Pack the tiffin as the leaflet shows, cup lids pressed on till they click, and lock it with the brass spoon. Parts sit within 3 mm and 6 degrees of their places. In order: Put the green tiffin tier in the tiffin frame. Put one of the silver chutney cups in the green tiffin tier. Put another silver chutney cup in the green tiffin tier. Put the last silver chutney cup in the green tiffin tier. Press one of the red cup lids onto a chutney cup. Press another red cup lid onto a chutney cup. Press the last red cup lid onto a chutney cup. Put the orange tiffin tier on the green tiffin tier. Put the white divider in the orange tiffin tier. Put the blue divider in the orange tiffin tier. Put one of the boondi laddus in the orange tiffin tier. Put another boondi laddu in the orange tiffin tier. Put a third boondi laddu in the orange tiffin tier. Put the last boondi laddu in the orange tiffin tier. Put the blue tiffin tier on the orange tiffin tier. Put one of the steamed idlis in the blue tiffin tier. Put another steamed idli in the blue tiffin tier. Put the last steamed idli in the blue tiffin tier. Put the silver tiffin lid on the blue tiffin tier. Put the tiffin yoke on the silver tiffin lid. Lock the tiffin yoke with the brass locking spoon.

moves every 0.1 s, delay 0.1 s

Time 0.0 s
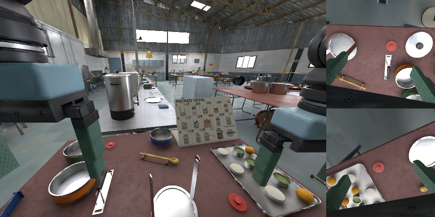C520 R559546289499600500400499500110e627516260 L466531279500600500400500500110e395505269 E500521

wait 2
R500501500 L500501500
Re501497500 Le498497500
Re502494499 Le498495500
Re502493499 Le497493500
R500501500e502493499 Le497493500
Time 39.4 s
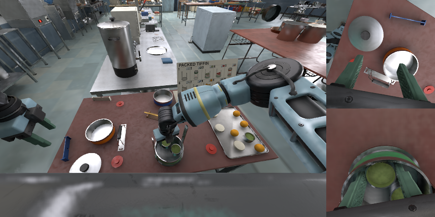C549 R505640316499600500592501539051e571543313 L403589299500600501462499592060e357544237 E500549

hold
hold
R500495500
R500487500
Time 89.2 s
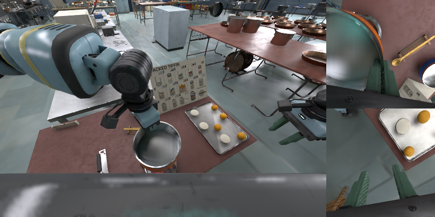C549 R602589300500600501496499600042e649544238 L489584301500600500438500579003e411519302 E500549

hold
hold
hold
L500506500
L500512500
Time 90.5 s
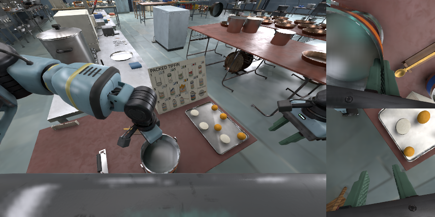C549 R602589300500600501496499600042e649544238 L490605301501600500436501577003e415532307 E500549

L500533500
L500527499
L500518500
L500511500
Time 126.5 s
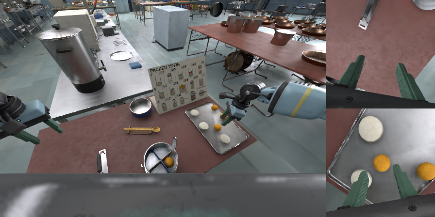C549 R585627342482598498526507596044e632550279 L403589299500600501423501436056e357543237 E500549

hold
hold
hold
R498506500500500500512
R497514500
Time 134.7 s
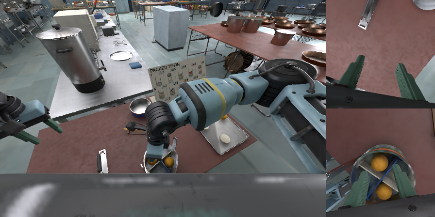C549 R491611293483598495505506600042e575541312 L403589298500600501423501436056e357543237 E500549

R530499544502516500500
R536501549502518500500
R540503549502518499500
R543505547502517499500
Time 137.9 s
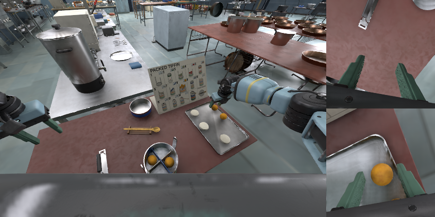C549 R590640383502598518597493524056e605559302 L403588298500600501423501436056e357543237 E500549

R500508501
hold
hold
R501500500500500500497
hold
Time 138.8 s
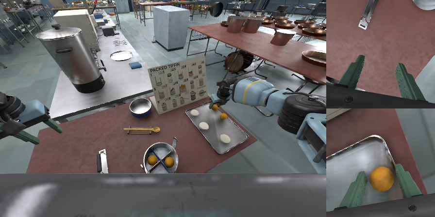C549 R591643383502598518597494524050e603561302 L403588298500600501423501436056e357543237 E500549

hold
R500500500500500500497
hold
R500500500500500500497
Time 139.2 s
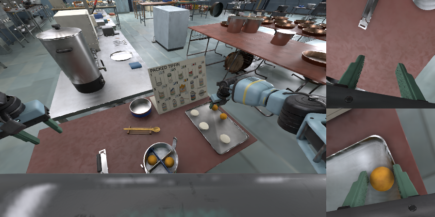C549 R591643383502598518597493524044e603561302 L403588298500600501423501436056e357543237 E500549

hold
R500500500500500500497
hold
R500500500500500500497
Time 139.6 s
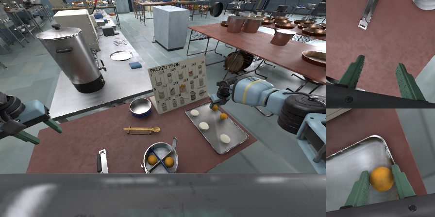C549 R591643383502598518597493524039e603561302 L403588298500600501423501436056e357543237 E500549

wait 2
R500499500
R500492500500500500497
R500485499
R495480497500501500500
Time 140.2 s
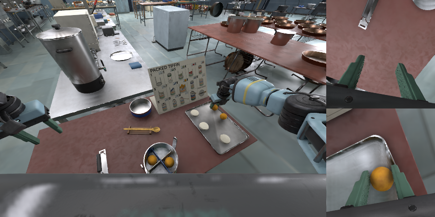C549 R591642383502598518597493524038e603561302 L403588298500600501423501436056e357543237 E500549

R488480494500502500500
R476482488500503500500
R464484482500503500500
R455485477500503500500
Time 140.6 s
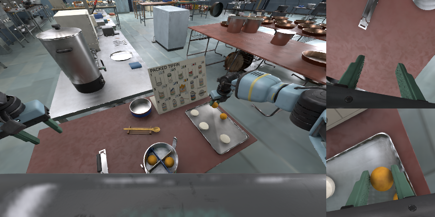C549 R585633380503598518598493521037e607555301 L403588298500600501423501436056e357543237 E500549

R450485473499503500500e498483502
R448485471499503500500e494484505
R449486471500504500500e491487506
R450488469500504500500e488490507
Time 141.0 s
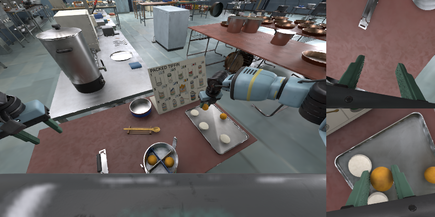C549 R564626369504598518598493517037e607548301 L403588298500600501423501436056e357543237 E500549

R450486469499503501500e485490508
R450488467499503501500
R451488466500504500500
R452487465500504500500
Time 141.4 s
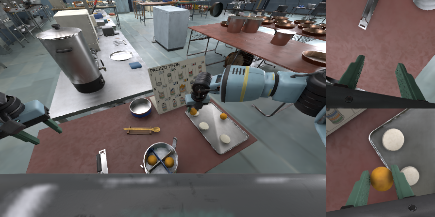C549 R544622356504598518599494512037e601543305 L403588298500600501423500436056e357543237 E500549

R453488464499504500500
R454489463499504500500
R456490461500505500500e468492509
R458490458500505500500e467491507
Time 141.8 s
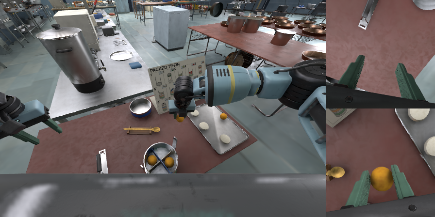C549 R521615338505598517600494505037e590541309 L403588298500600501423500436056e357543237 E500549

R460490455499505500500e466494506
R464491452499506501500e466495505
R470494451500507500500
R480495453500507500500
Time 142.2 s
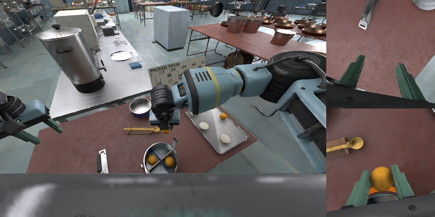C549 R503611318506598516600494497037e575538312 L403589298500600501423500436056e357543237 E500549

R490497458499507500500
R499500469499506500500
R503501480500505500500
R503501491
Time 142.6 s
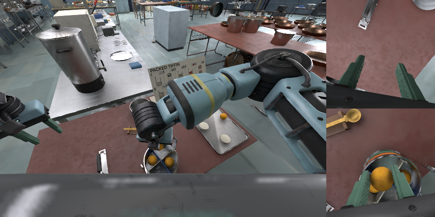C549 R498610301508598515599494488037e566537312 L403588298500600501423501436056e357543237 E500549

hold
R500500500
hold
R500501500
R501506501
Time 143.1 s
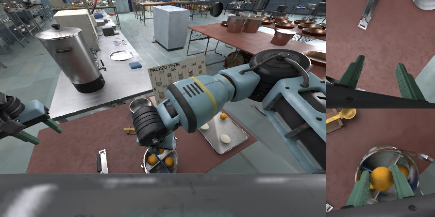C549 R499610298509598515599494484037e566537312 L403588298500600501423501436056e357543237 E500549

R502512502
R502516503
R502519503
R502520503
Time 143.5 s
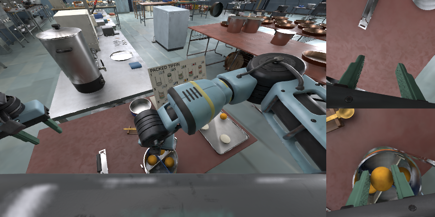C549 R499614298509598515599494484037e566540312 L403588298500600501423501436056e357543237 E500549

R502519503
R502518503
R501516503e500506500
R501513502
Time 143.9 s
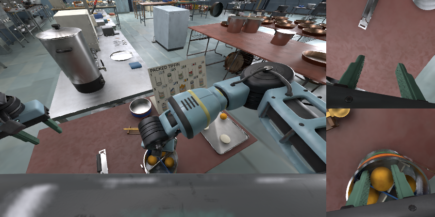C549 R500623300509598515599494484037e566545312 L403588298500600501423501436056e357543237 E500549

R501509501
hold
R500501501
hold
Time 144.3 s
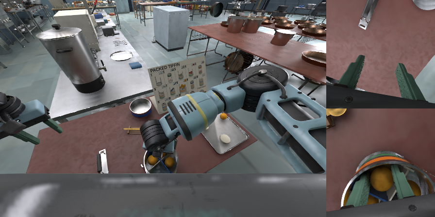C549 R501628300509598515599493484037e566547313 L403588298500600501423501436056e357543237 E500549

hold
R500501501500500501504
hold
R501499500
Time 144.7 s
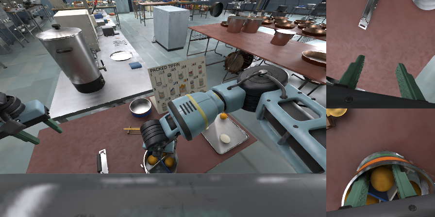C549 R500628301509598516599494484041e566547313 L403588298500600501423501436056e357543237 E500549

R500493499
R499484498
R498475496
R497470495
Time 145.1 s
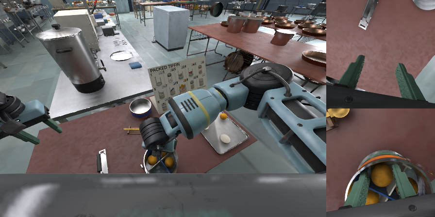C549 R500623300508598515599494484041e566545312 L403588298500600501423501436056e357543237 E500549

R497471496
R497476499499498499500
R499486510499494499500
R501496523500488500500
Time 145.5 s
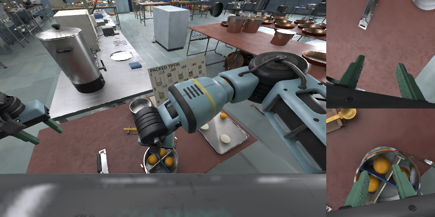C549 R499611299508599515599494487041e566539312 L403588298500600501423501436056e357543237 E500549

R508502536500480500500e521496499
R516504545500474500500e530497497
R526505549500469501500e540500495
R533506548500465500500
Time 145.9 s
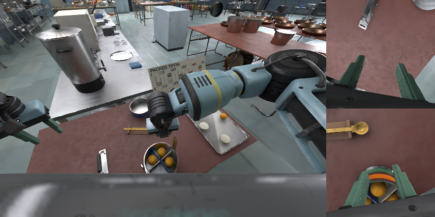C549 R504612316503598517598494519041e575537312 L403588298500600501423501436056e357544237 E500549

R539506543501464500500
R542505539501464500500
R544506534500465500500
R545506530500466500500
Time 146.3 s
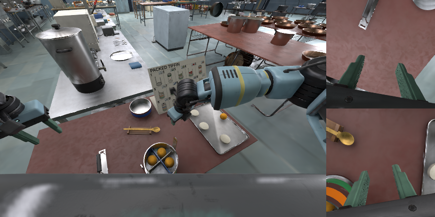C549 R521614335493598517574494567041e594539307 L403588298500600501423501436056e357543237 E500549

R546506527500467500500
R546505524500468500500e529503483
R547505521500468500500
R548505519501468500500
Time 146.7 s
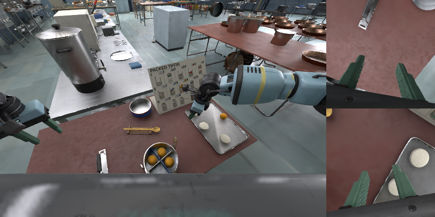C549 R542617347486598512533494594041e610541300 L403588298500600501423501436056e357544237 E500549

R549507518501468500500
R550506517500468500500
R552506515500467499500
R552506514501467499500
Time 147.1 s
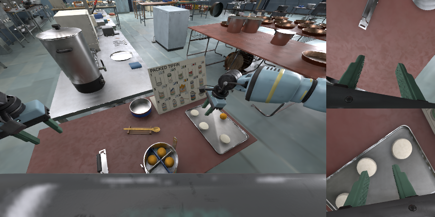C549 R561620354482598505492493599041e619545294 L403589298500600501423501436056e357543237 E500549

R552507512500466500500
R553508511500465500500
R553509510500464499500
R544509507500466499500e494505505
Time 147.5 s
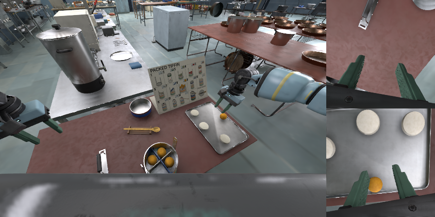C549 R587623360482598495439492579041e621550291 L403589298500600501423501436056e357543237 E500549

R533508504500470500500e493504506
R521507502501477499500e494504505
R510504502501484499500
R503503501500491500500
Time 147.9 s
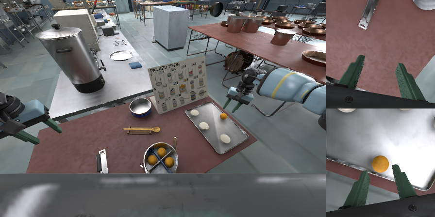C549 R600626362486598490413492548041e619552293 L403588298500600501423501436056e357544237 E500549

R501502500
R500500500
hold
R500500500500500499515
R499505499
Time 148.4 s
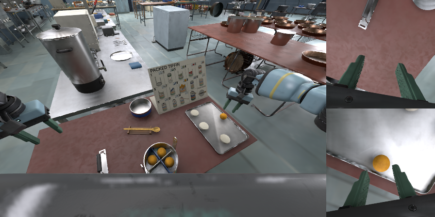C549 R601627362486598488410492544041e618553294 L403589298500600501423501436056e357543237 E500549

R498511499
R498519498
R497524497
R496523497
